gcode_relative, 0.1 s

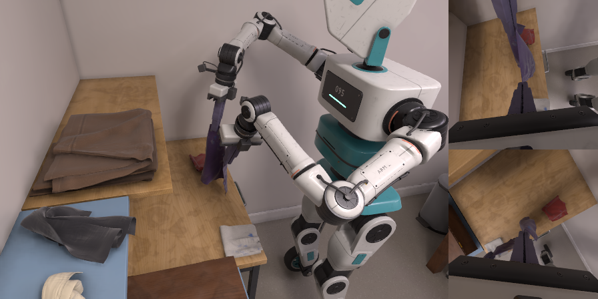R 515 -139 1069, 17 0 -98, -59 -80 -11, 2. L 498 4 1024, 17 -41 -89, -99 -10 -14, 2. Base. Camera 677 756 1575, -18 -81 -55, -98 20 3

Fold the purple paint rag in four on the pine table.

T1 G91 G1 X-0.9 Y-0.3 Z-1.6 A0.5 B0.2 C-4.0 S2.8
T2 G91 G1 X-0.5 Y2.3 Z2.7 A1.0 B-0.4 C-0.1 S0.0
